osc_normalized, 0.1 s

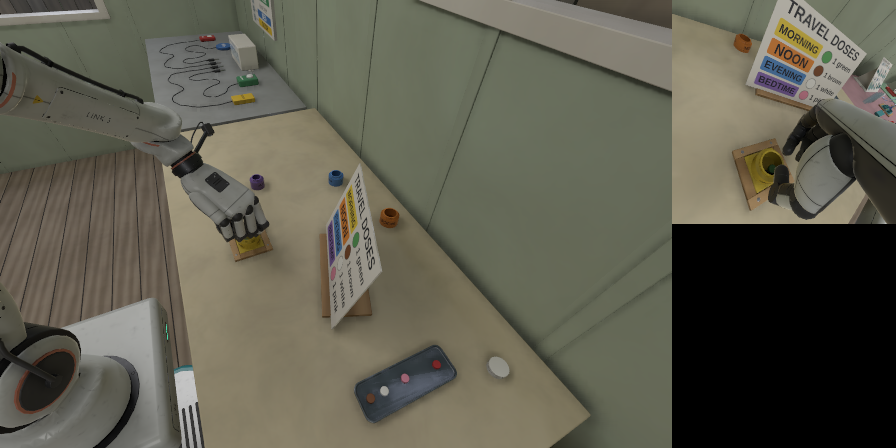R 402 258 53, 0 0 -100, 64 -77 0, 7, tips 24 46 155, 25 88 157, 9 62 105, -14 57 94, -30 56 84. Base. Camera 368 -295 625, 32 61 -72, 90 -44 4

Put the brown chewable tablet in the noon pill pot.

[0.007, -0.021, 0.005, 0.000, 0.000, 0.000, 0.90, 0.000, 0.000, 0.000, 0.000, 0.000, 0.000, 0.000, 0.000, 0.000, 0.000, 0.000, 0.000, 0.000, 0.000, 0.000, 0.000, 0.000, 0.000]
